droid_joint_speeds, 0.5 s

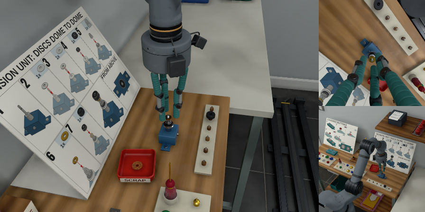R joints 20 -21 39 94 -14 54 -103, 610 -48 92, 0 0 -100, -100 0 0, 25. Torso joints 796. Camera 494 448 529, 21 -74 -63, -97 -23 -4

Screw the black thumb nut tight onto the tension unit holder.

[0.28, -0.07, -0.27, 0.63, 0.12, -0.43, -0.09, 0.73, 0.000]
